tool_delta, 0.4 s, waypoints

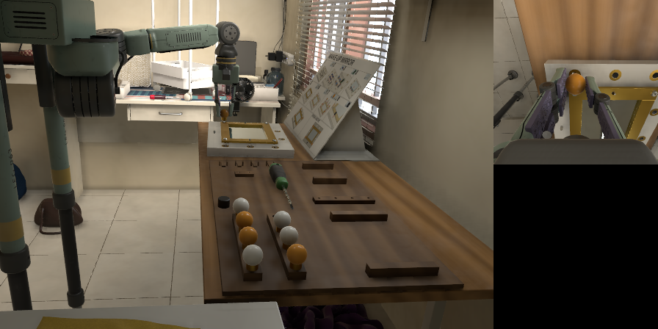R -59 296 1370, 0 100 0, 100 0 7, 27. Base. Camera 366, 2 33 94, 100 -5 0

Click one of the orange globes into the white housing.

R500499517500500500474 B500500500
